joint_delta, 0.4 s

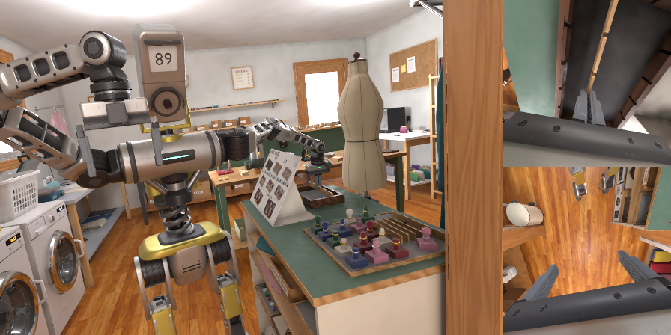R joints 137 36 -105 98 -51 99 -119, 378 -142 385, 0 0 -100, 0 100 0, 110. L joints 77 131 -126 50 -61 61 -100, -191 728 59, -16 4 -99, -21 -98 0, 3. Torso joints 482. Base. Camera 991 -157 447, -90 41 -17, 43 90 -12

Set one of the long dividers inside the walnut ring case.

R500500500500500500500500 L542497484461510513466497
